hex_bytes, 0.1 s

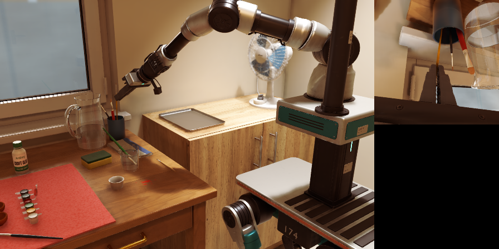R -295 358 1430, -69 60 40, -57 -12 -81, 3. Camera 1290, 0 32 95, 100 1 0

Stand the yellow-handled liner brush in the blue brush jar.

8677E8850800800800FFF
